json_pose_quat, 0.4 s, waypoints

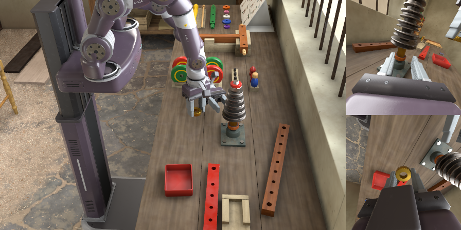R 384 -143 983, -1 0 -100, 80 60 -1, 40. L 492 2 891, 44 -90 0, -89 -44 8, 45. Base. Camera 447 -1319 1869, -10 79 -61, 99 9 -5
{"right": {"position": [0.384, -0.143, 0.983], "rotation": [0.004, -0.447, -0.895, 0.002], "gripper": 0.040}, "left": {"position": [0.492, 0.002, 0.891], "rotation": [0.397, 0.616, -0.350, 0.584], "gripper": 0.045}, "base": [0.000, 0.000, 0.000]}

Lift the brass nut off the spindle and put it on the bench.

{"right": {"position": [0.385, -0.142, 0.884], "rotation": [0.000, -0.573, -0.820, -0.001], "gripper": 0.001}, "left": {"rotation": [0.398, 0.615, -0.349, 0.584]}}
